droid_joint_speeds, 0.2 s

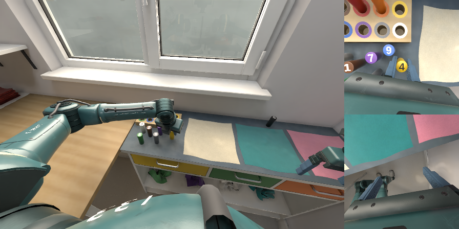R joints 31 72 -30 106 76 -96 25, 400 -413 878, 0 0 -100, 0 -100 0, 110. L joints 67 38 -82 106 54 -79 61, 490 123 833, 33 -5 -94, -14 -99 0, 25. Torso joints 366. Base. Head 15 42. Camera 110 22 1300, 72 19 -67, 26 -97 0

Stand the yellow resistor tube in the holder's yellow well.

[0.00, 0.00, 0.00, 0.00, 0.00, 0.00, 0.00, 0.00, 0.21, 0.03, 0.17, 0.15, 0.25, -0.28, -0.02, 0.82, 0.000, 0.000, 0.000, 0.00, 0.00, 0.00]
